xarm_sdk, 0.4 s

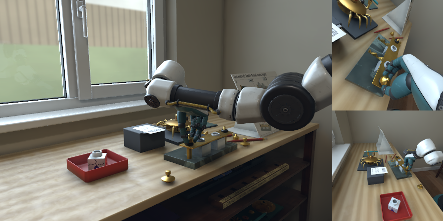R 510 -505 85, 0 1 -100, -47 -88 -1, 19, tips 11 27 124, 23 63 125, 6 60 125, -10 42 57, -22 42 51. Base. Camera 340 273 317, 30 -94 -18, -95 -30 -2
arm.set_servo_cartesian([509.7, -504.8, 84.8, -179.3, 0.3, -27.9])
arm.set_gripper_position(169)
arm.move_thumb(10.8, 27.5, 124.2)
arm.move_index(23.3, 62.8, 125.1)
arm.move_middle(5.7, 60.4, 125.0)
arm.move_ring(-9.8, 41.5, 57.0)
arm.move_little(-21.6, 41.6, 51.3)
base.move(0.0, 0.0, 0.0)

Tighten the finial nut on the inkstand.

arm.set_servo_cartesian([511.3, -506.5, 85.4, -179.7, 0.1, -5.3])
arm.set_gripper_position(283)
arm.move_thumb(14.8, 22.7, 124.3)
arm.move_index(23.4, 68.8, 125.0)
arm.move_middle(5.8, 71.2, 124.5)
arm.move_ring(-9.7, 39.5, 61.9)
arm.move_little(-21.6, 39.4, 55.9)
base.move(0.1, 0.0, 0.0)
